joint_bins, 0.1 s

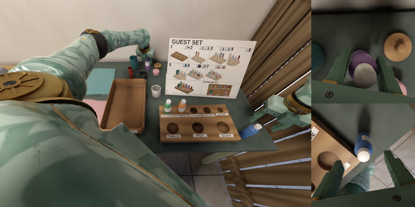R joints 101 26 -105 81 -112 93 -164, 546 -140 950, -1 0 -100, 18 -98 0, 65. L joints 83 52 -92 47 102 -64 43, 611 560 874, 31 16 -94, 46 -89 0, 40. Torso joints 325. Base. Head 42 55. Camera 125 49 1351, 43 39 -82, 67 -74 0

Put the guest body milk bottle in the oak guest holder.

128 128 128 128 128 128 128 152 128 128 128 128 128 128 128 84 128 128 128 128 128 128
